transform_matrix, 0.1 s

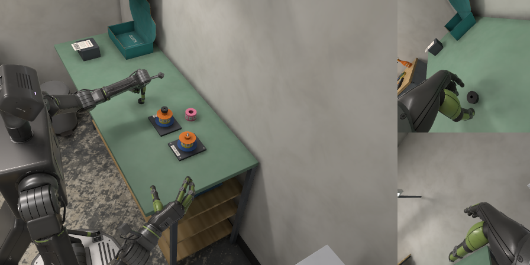R 417 -285 408, 33 94 3, 86 -32 40, 96, tips 15 -12 123, 21 106 124, 4 106 125, -13 107 122, -28 104 102. L 512 558 54, -1 -1 -100, 11 -99 1, 39, tips 15 -9 125, 15 -84 125, 7 -43 74, -10 -40 66, -22 -39 60. Base. Camera 228 -889 1301, 28 63 -72, 94 -35 6
right matrix: -0.389 0.858 0.335 0.417 0.105 -0.320 0.942 -0.285 0.915 0.401 0.034 0.408; gripper: 0.096; thumb: 0.015 -0.012 0.123; index: 0.021 0.106 0.124; middle: 0.004 0.106 0.125; ring: -0.013 0.107 0.122; little: -0.028 0.104 0.102
left matrix: 0.994 0.107 -0.009 0.512 0.107 -0.994 -0.011 0.558 -0.010 0.010 -1.000 0.054; gripper: 0.039; thumb: 0.015 -0.009 0.125; index: 0.015 -0.084 0.125; middle: 0.007 -0.043 0.074; ring: -0.010 -0.040 0.066; little: -0.022 -0.039 0.060
base: 0.000 0.000 0.000

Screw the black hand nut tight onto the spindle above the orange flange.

right matrix: -0.389 0.858 0.335 0.417 0.103 -0.320 0.942 -0.285 0.915 0.401 0.036 0.408
left matrix: 0.994 0.107 -0.008 0.514 0.107 -0.994 -0.010 0.559 -0.009 0.009 -1.000 0.037; gripper: 0.034; thumb: 0.015 -0.013 0.124; index: 0.015 -0.079 0.125; middle: 0.007 -0.044 0.073; little: -0.021 -0.040 0.060
